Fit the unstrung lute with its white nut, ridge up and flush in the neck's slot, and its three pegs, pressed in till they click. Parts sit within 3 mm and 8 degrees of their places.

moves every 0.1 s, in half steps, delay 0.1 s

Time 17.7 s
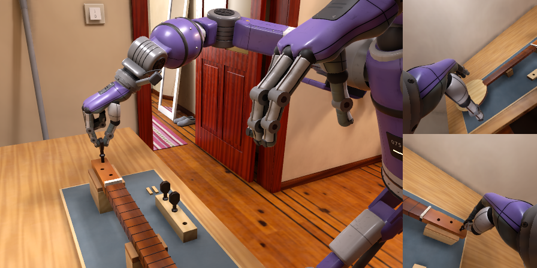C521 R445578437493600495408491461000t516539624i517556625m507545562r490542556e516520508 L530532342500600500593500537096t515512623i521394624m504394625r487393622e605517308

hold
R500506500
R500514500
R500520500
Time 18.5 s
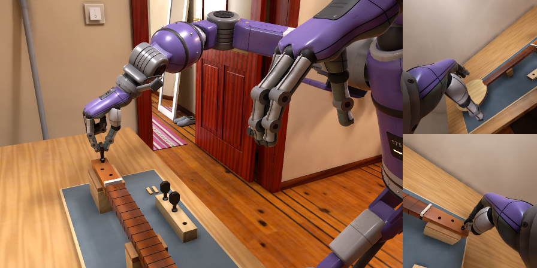C521 R445581437492599494409490461000t516540623i516556625m507545562r490542556e515522508 L530531342500600500593500537096t515512623i521394624m504394625r487393622e605517308

R499528503
hold
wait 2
R501512502t503513496i502486495
R500504500t500501500i500499500
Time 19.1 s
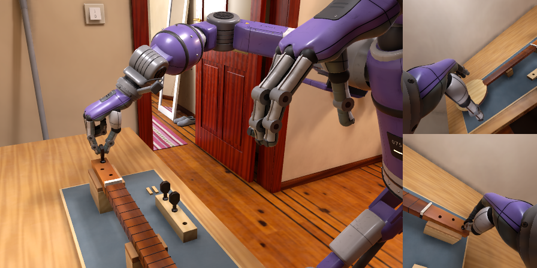C521 R445582437492599494409490461000t516540623i516556625m507545562r490543556e515522508 L530532342500600500593500537096t515512623i521394624m504394625r487393622e605517308

R500500500t500499500i500501500
R500494500t500499500i500501500
R500480500t501499499i500502499
R503464497500502500500t501498499i500502499
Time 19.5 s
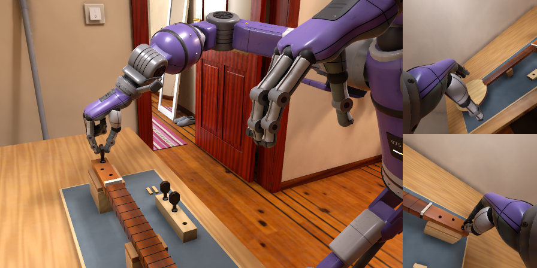C521 R445582437493600495408491461000t515537624i516558626m507545562r490543556e515522508 L530532342500600500593500537096t515512623i521394624m504394625r487393622e605517308

R520460485499516498500t500492500i499507500m500499504r500498504
R542464472501536497500i499506501r500499505
R565478454500556496500i499503501m500499508r500499505e488462455
R584494442500570496500m500500505r500499505
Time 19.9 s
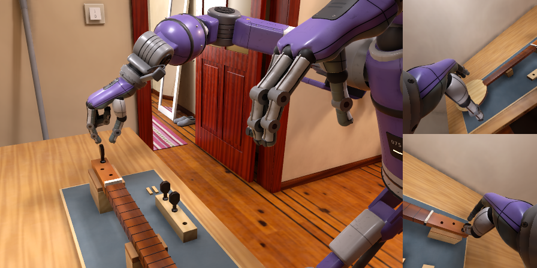C521 R449574434493600495404492473008t516531624i516564625m507544566r490542559e515518507 L530532342500600500593500537096t515512623i521394624m504394625r487393622e605517308

R588508440500574496500r500499504
R591514437500576496500m500500502r500499504
R590522439501576493500m500500502
R590528439501578493500e488500366
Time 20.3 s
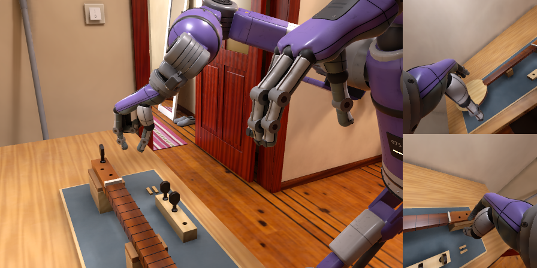C521 R468574421494600497404495527010t515529624i515565626m507543571r490541565e510512488 L530532342500600500593500537096t515512623i521394624m504394625r487393622e605517308

R577534446501576493500m499500502e498506375
R564538456502574495500m499500502e510498383
R544538471500564496500e514498408
R525532481500550496500e509510444
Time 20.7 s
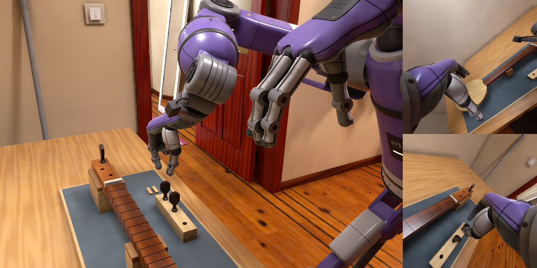C521 R485581410498600500434499575010t515529624i515564626m506543573r490540566e510512462 L530532342500600500593500537096t515512623i521394624m504394625r487393622e605517308

R512522493500530496500
R504512498499512498500
R502506499
R500502500500500500500
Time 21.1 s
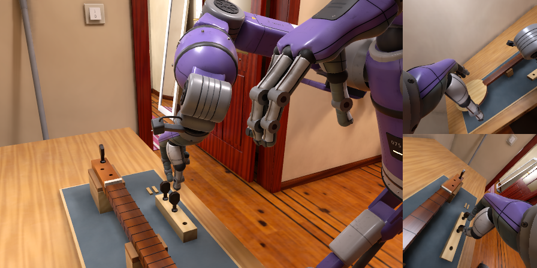C521 R488586407500600500455500589010t515529624i515564626m506543574r490540566e511514454 L530532342500600500593500537096t515512623i521394624m504394625r487393622e605517308

hold
R500500500
R500504500
R500516500
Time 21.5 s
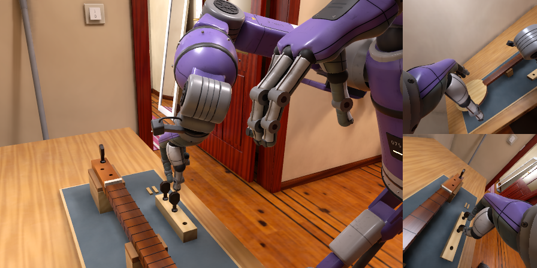C521 R488587407500600500455500589010t515529624i515564626m506543574r490540566e511514454 L530532342500600500593500537096t515512623i521394624m504394625r487393622e605517308

R500528500
R500534500
R500532500
R500522500500498500500
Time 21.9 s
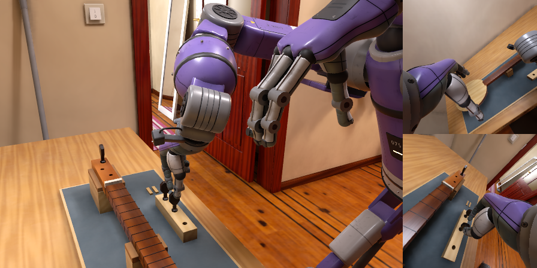C521 R488592407500600500455500589010t515529624i515564626m506543574r490540566e510517453 L530532342500600500593500537096t515512623i521394624m504394625r487393622e605517308

R500510500t499501501i500496500
Rt500503501i501494500
R500502500t500504500i501493499
Rt500506500i501493500
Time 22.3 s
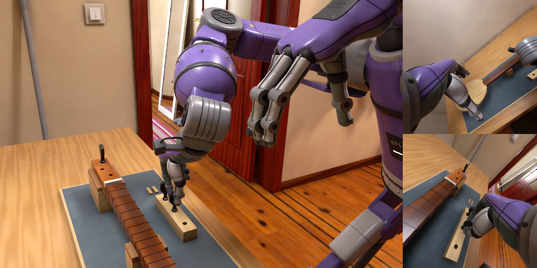C521 R488595407500600500454500589007t515530625i516561626m506543574r490540566e510519453 L530532342500600500593500537096t515512623i521394624m504394625r487393622e605517308

Rt500505500i500494500
Rt500505500i500495500
Rt500502499i500497499
Rt501511496i502488495m500500499r500500499
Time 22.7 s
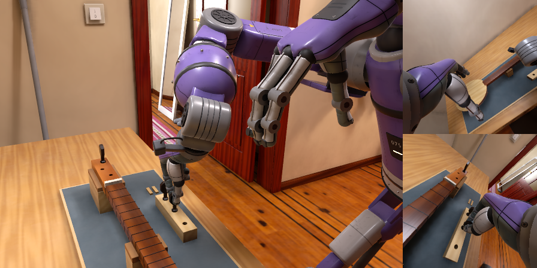C521 R488595407500600500454500589000t515535625i516555626m506543574r490540566e510519453 L530532342500600500593500537096t515512623i521394624m504394625r487393622e605517308

Rt502521492i504478490m501500497r500500497
Rt503528488i505472486
R500498500t503528488i505473486m500500497r500500497
R500488500m500500497r500500497
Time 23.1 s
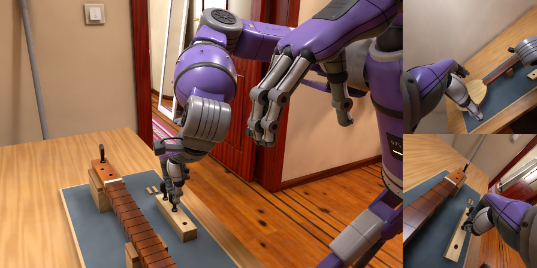C521 R488595407500600500454500589000t515536624i517553625m507543571r490540564e510519453 L530532342500600500593500537096t515512623i521394624m504394625r487393622e605517308

R500472500500496500500t504527488m500500497
R496450502500482500500t505527488m500500497r500500497
R488434507501466502500
R459428521502446504500m500500497r500501497
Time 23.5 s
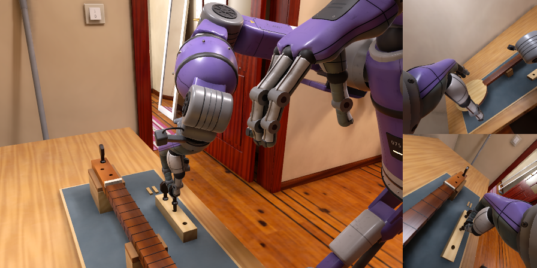C521 R488589407500600500449500586000t514537624i517553625m506543568r490541560e510515454 L530532342500600500593500537096t515512623i521394624m504394625r487393622e605517308

R432434535502432504500
R412448543500426504500
R401460549500424504500t506527488m500501498r500501498e506480610
R400474550500424504500
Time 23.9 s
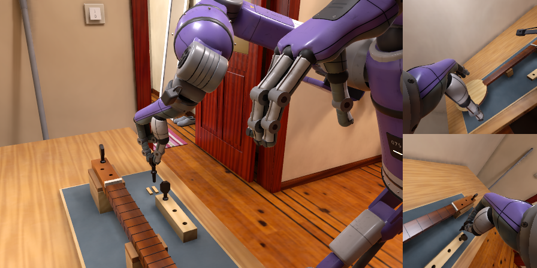C521 R474575414497600500415497553000t514537624i517553625m506543565r490541557e511507472 L530532342500600500593500537096t515512623i521394624m504394625r487393622e605517308

R401486547500426504500
R411500546500426506500
R427510539499426507500
R453516524498436505500
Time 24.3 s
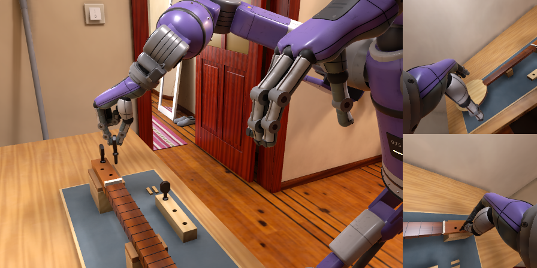C521 R453571424495600498400495499000t514537624i517553625m506544563r490542556e513509493 L530532342500600500593500537096t515512623i521394624m504394625r487393622e605517308

R479518511497452503500
R493514503499472503500
R498508501499488503500
hold
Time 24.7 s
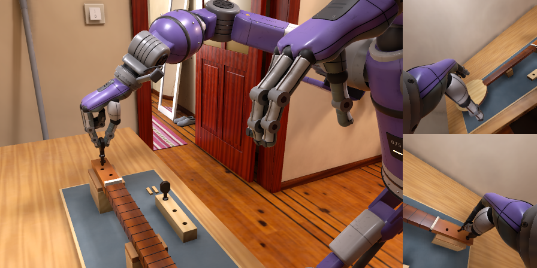C521 R447574428493600496408492462000t514537624i517553625m506544563r490542556e514515501 L530532342500600500593500537096t515512623i521394624m504394625r487393622e605517308

Rt507527487m500501499r500501500
hold
hold
R497500497502514495500
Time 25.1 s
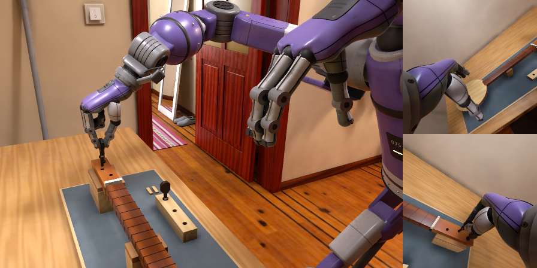C521 R447575427492600495409491460000t515537624i517553625m506545563r490543556e514515502 L530532342500600500593500537096t515512623i521394624m504394625r487393622e605517308

R494502496505526491500e493482466
R498504494504520494500
R499504498
R498506501
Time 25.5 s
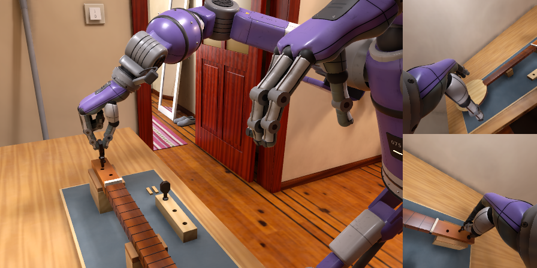C521 R446575427496600498404496472000t515537624i517553625m506545563r490543556e513513497 L530532342500600500593500537096t515512623i521394624m504394625r487393622e605517308

R500510500
R502512499
R500512500
hold
